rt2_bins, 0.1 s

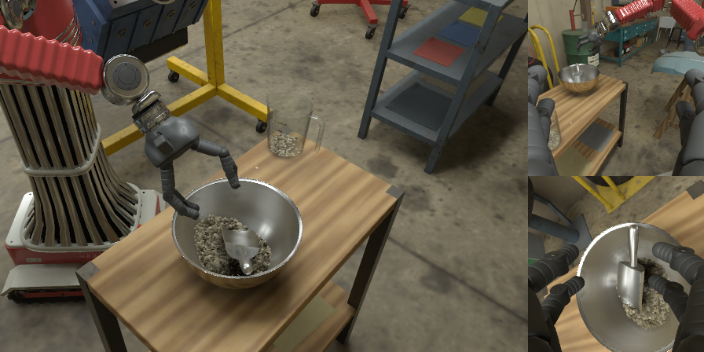R 502 -661 248, 59 -41 -70, -81 -33 -49, 70, tips 18 -43 146, 18 43 147, -18 43 147, -18 -43 147. L 499 44 416, -26 -96 -7, -97 26 0, 126, tips 18 74 147, 18 -74 147, -18 -74 147, -18 74 147. Camera 513 -1221 828, 10 72 -69, 100 -8 6

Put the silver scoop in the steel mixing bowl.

1 128 128 128 128 128 128 113 128 128 128 128 128 128 128 128 128 128 128 128 128 128 128 128 128 128 0 128 128 128 128 128 128 128 128 128 128 128 128
